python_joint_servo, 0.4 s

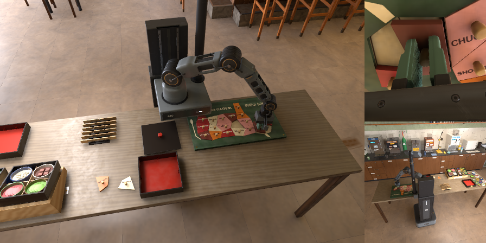R joints -65 58 82 -6 41 81, 294 469 34, 5 -4 -100, -20 -98 3, 13. Torso joints 564. Base. Camera 1076 -150 1148, -63 12 -77, 19 98 0
arm.servo_j([-1.132, 1.005, 1.438, -0.102, 0.719, 1.411])
arm.gripper.move(0.013)
torso.move(0.564)
base.move(0.000, 0.000, 0.000)

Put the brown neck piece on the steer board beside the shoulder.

arm.servo_j([-1.130, 1.014, 1.443, -0.083, 0.702, 1.395])
arm.gripper.move(0.000)
